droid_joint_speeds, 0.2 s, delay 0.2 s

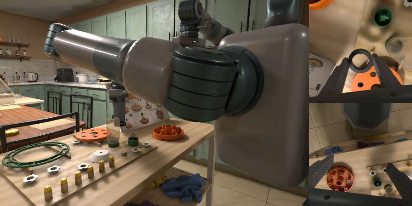R joints 114 18 -73 123 -57 96 -70, 362 -23 1108, 0 0 -100, 0 100 0, 128. L joints 106 22 -111 83 -74 77 -80, 680 118 908, 0 0 -100, -69 73 0, 57. Torso joints 619. Base. Camera -149 480 1154, 81 -56 -17, -56 -83 0

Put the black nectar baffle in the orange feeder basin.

[0.00, 0.00, 0.00, 0.00, 0.00, 0.00, 0.00, 0.00, 0.02, -0.39, 0.05, 0.00, 0.05, -0.05, 0.46, 0.59, -0.001, 0.000, 0.000, 0.00]
